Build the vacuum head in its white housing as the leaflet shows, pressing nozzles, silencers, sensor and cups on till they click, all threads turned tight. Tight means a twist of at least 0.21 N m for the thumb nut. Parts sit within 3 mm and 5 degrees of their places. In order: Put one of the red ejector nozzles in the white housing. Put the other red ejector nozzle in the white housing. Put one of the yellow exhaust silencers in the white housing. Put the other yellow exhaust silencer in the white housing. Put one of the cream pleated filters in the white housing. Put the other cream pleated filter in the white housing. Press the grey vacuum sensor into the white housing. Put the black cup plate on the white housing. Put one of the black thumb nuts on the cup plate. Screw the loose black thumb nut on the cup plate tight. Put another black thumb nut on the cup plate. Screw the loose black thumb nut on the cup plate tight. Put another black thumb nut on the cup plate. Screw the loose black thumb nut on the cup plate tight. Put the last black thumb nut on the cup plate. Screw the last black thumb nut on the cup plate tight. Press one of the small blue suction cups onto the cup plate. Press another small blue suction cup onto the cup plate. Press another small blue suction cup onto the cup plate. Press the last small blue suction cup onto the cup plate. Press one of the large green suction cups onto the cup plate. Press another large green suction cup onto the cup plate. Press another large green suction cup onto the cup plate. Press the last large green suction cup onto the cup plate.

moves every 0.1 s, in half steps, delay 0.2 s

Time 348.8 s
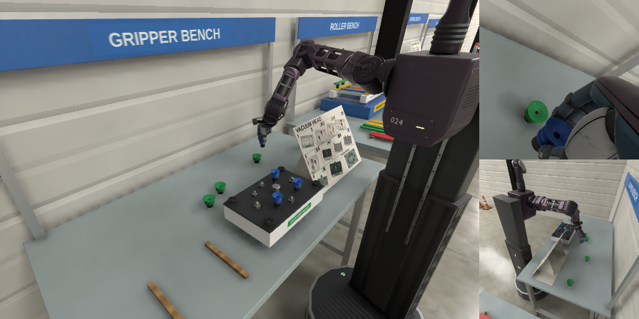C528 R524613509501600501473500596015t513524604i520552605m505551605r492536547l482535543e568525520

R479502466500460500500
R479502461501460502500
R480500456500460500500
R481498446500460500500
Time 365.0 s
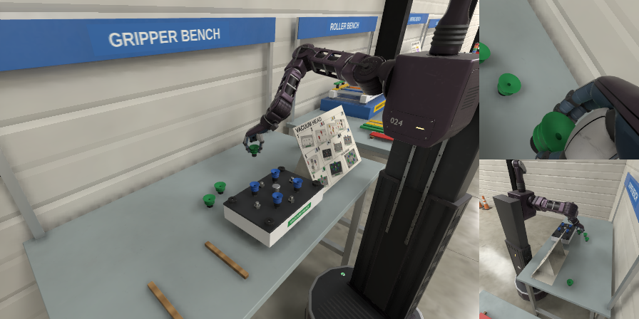C528 R512609477500600501403500525026t513518604i520557605m505556605r491535548l482535543e566529520

R499488414499462498500
R501488413497460499500
R501486413498460501500
R501488413500460500500
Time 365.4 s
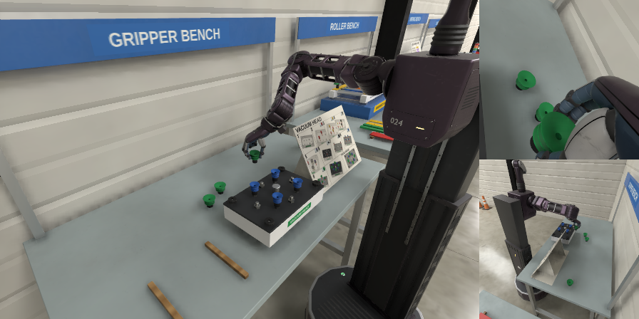C528 R512607460500600501400500497026t513518604i520557605m505556605r491535547l482535543e561535517

R499488414500462500500
R499490414500460500500
R501492413500460500500
R501494413498462501500e465528461
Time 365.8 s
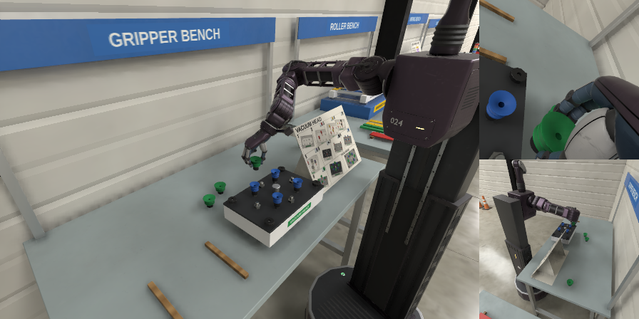C528 R512604442500600501405500469026t513518604i520557605m505556605r491535547l482535543e555543512

R500500416498462501500
R500506418500462500500
R502512429500466500500
R501514443498472501500
